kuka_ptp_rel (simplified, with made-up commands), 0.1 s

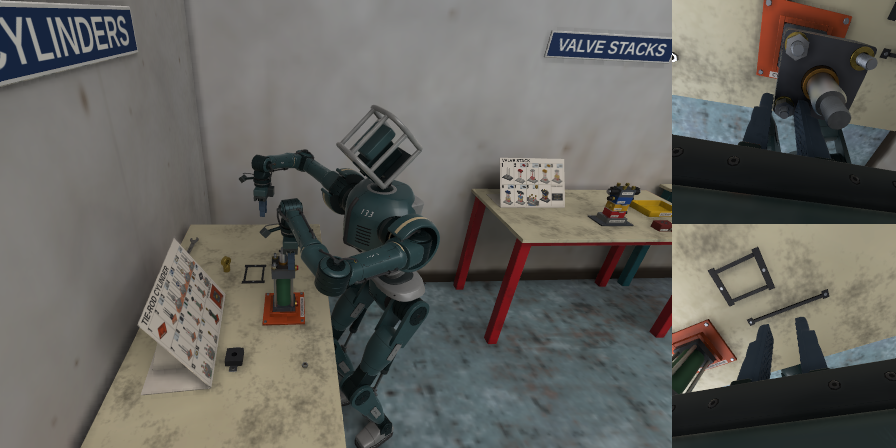R joints 131 86 -113 122 -79 103 68, 333 -378 248, 1 -1 -100, -51 -86 0, 25. L joints 92 12 -79 106 95 -100 -110, 354 -21 226, -1 0 -100, -41 -91 0, 24. Torso joints 389. Base. Camera 746 963 967, -43 -76 -48, -88 47 5

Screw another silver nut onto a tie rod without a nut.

R: PTP_REL {A1 -0.04, A2 -0.07, A3 -0.03, A4 -0.04, A5 -0.01, A6 -0.05, A7 0.01}
L: PTP_REL {A1 0.23, A2 0.29, A3 -0.25, A4 0.29, A5 0.17, A6 0.35, A7 12.97}
